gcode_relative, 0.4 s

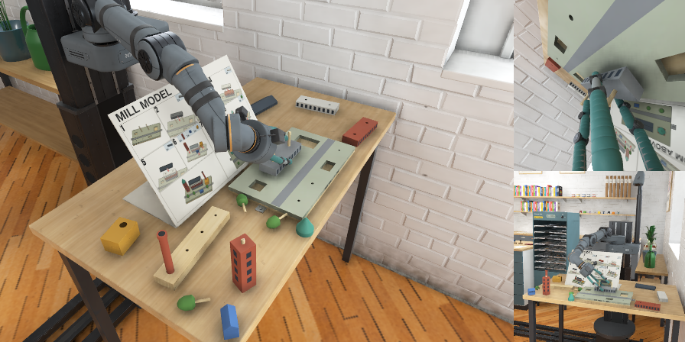R 664 19 62, 0 79 -62, 1 -62 -79, 63. Base. Camera 1066 -731 650, -43 67 -61, 84 54 0

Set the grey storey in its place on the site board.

G91 G1 X-0.8 Y-0.1 Z-7.6 A0.0 B0.0 C0.0 S54.2
